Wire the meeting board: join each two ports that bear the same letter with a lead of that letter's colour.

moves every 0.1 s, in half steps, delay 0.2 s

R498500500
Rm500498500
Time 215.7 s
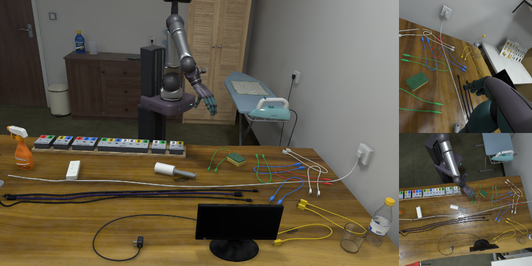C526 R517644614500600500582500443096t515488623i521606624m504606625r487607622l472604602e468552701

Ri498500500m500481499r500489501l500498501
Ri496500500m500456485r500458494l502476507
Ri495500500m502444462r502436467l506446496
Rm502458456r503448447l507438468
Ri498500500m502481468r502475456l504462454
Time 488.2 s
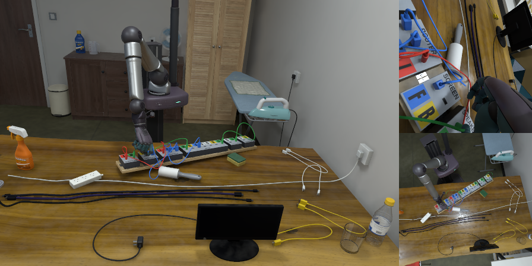C526 R439699586468595498575524438028t506515609i517574608m506543574r490540566l479539560e421564643

R537492522
R537492524
Rt520502489
hold
R539492524
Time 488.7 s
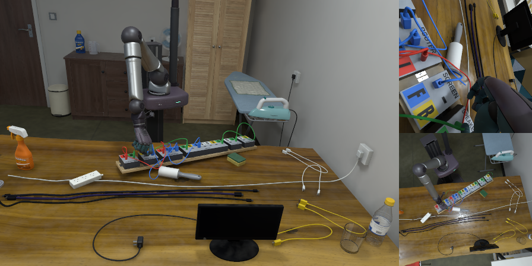C526 R438699586467595498575525438027t508516609i517574608m506543574r490540566l479539560e421565643

hold
hold
hold
hold
Rt520502489
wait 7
Rt520502489
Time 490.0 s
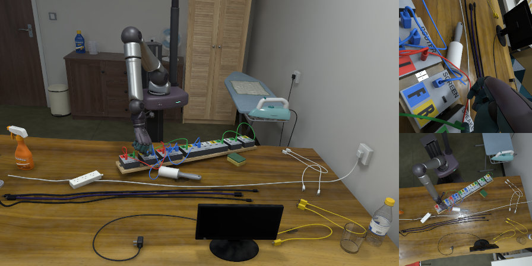C526 R438699586467595498575525438027t508517609i517574608m506543574r490540566l479539560e421565642

hold
hold
hold
Rt519502489
hold
Rt519503489
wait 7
Rt519503489
hold
hold
hold
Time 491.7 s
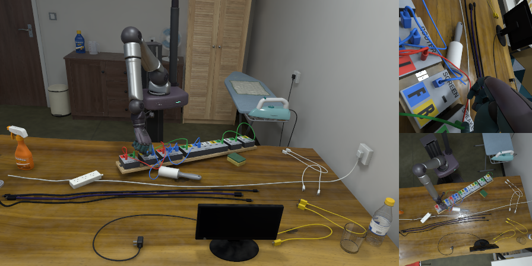C526 R438699586467595498575525438026t508518609i517574608m506543574r490540566l479539560e421565643

hold
Rt519503489
hold
hold
hold
hold
Rt519504489
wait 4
R537492522
R533492520
R531494518t519504489
R529494518
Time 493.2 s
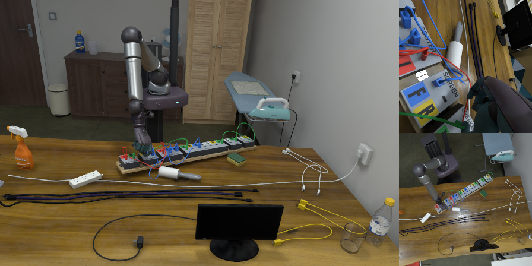C526 R438699586467595498575525438025t509519609i517574608m506543574r490540566l479539560e421565642

R531494518
hold
hold
hold
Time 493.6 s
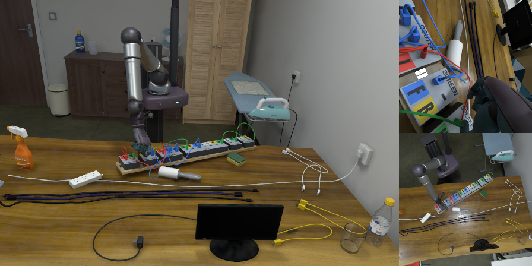C526 R437700586467594498575525438024t511520608i517574608m506543574r490540566l479539560e420565642

hold
R533494520
R533498520t517502490
R531502520
R531504520
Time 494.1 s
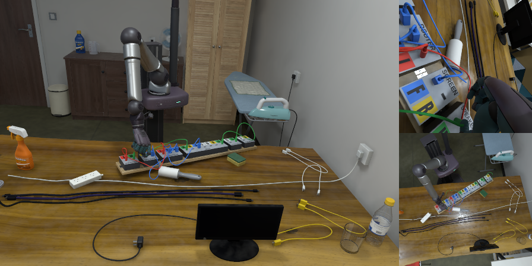C526 R437700585467594498574525438023t512520608i517574608m506543574r490540566l479539560e420566642

R529500520t516501491
hold
hold
R533490520
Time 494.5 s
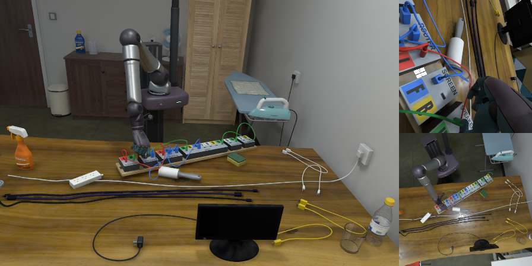C526 R436702585467594499574525438023t512520608i517574608m506543574r490540566l479539560e419567641

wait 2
R531494518t516500492
R529498518
R527502519
R525502519
R527498517
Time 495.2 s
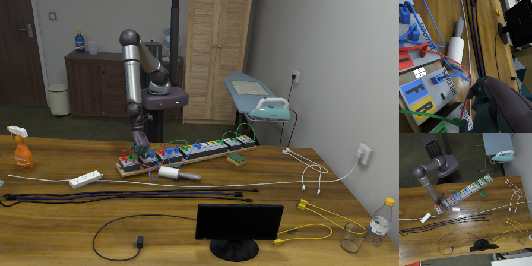C526 R436703585467594499575525438024t512519608i517574608m506543574r490540566l479539560e418568640

hold
Rt515501492
hold
hold
R527494519
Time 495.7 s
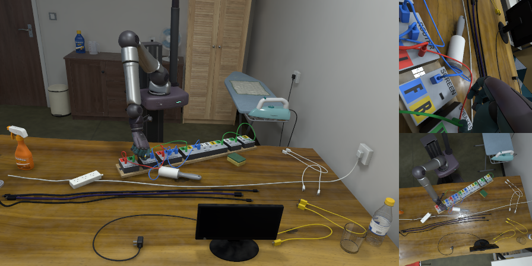C526 R436704585467594499575525438025t513519609i517574608m506543574r490540566l479539560e418569639

R527498517
R525502517t514501492
R525502517
R525498517
hold
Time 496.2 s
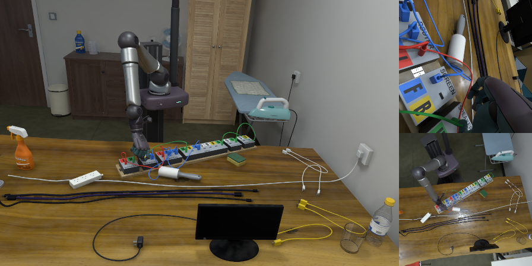C526 R437706585468595499575525438024t518520607i517574608m506543574r490540566l479539560e417571638

Rt504499496
Rt502498497
Rt500497498
Rt499497498
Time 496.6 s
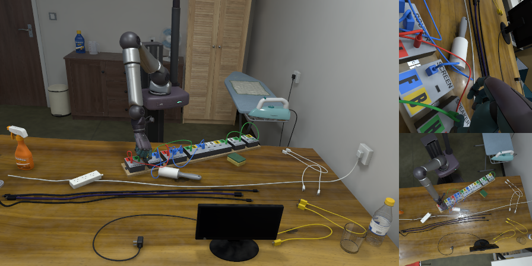C526 R438706586467594499574526438022t524522604i517574608m506543574r490540566l479539560e418570638

Rt498497498
R502496502t498497498
R498500500t497497498
Rt496497499
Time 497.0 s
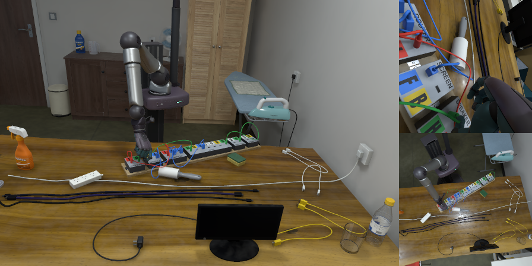C526 R438706586467594500574526438023t522520605i517574608m506543574r490540566l479539560e419570638

Rt496497499
Rt496497499
hold
hold
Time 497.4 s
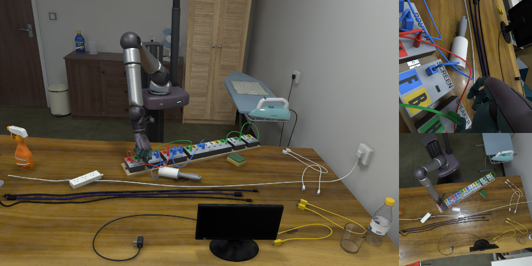C526 R438706586467594500574526438025t518519606i517574608m506543574r490540566l479539560e419571637

R500498502
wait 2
R500500504t499498498
Rt500498498
hold
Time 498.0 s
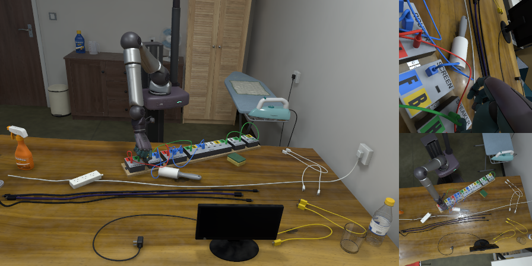C526 R438706586466594500574526438025t517519606i517574608m506543574r490540566l479539560e419571637

R502500502t501498499
hold
Rt502498499
hold
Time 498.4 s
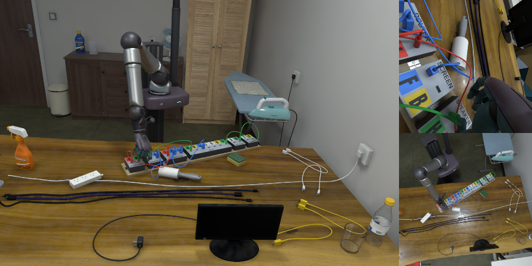C526 R439706586466594500574526438025t518519606i517574608m506543574r490540566l479539560e419571637

Rt502499498
R498500504
R496498506
R494498508t501498499
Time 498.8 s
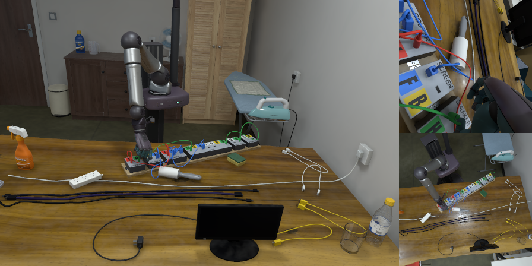C526 R438706586466594500574526438024t520519606i517574608m506543574r490540566l479539560e419571637

R494496508
R494494508
R495494510
R500498502
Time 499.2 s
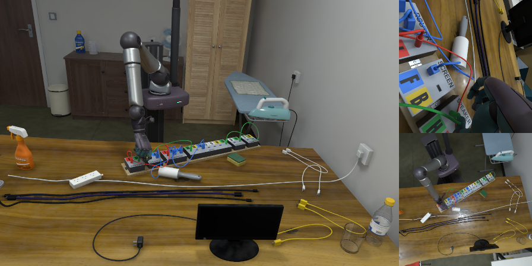C526 R438706587466594500574526438023t520520605i517574608m506543574r490540566l479539560e418570638

Rt501495499
Rt502495500
Rt502495500
hold
